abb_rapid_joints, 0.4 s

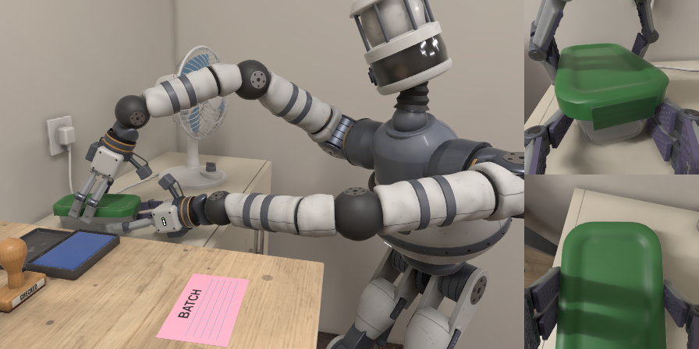R joints 150 10 0 55 -21 -47 35, 645 -352 55, 37 -23 -90, -54 -84 -1, 97. L joints 104 -21 83 44 17 17 71, 585 -308 27, 63 -73 -26, -76 -65 -1, 80. Torso joints 359. Camera 792 513 387, -54 -79 -29, -83 55 4
T_ROB_R: MoveAbsJ [150.2,9.7,0.0,54.7,-20.9,-47.5,35.0], vmax, fine, tool0;
T_ROB_R: g_MoveTo 96.7;
T_ROB_L: MoveAbsJ [104.2,-20.9,83.4,43.6,17.0,16.9,70.9], vmax, fine, tool0;
T_ROB_L: g_MoveTo 79.6;
Set_torso [359.4];

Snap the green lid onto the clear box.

T_ROB_R: MoveAbsJ [149.9,9.8,0.3,53.3,-20.5,-49.3,34.3], vmax, fine, tool0;
T_ROB_R: g_MoveTo 115.9;
T_ROB_L: MoveAbsJ [104.4,-20.9,83.5,43.9,16.9,17.1,70.9], vmax, fine, tool0;
T_ROB_L: g_MoveTo 104.8;
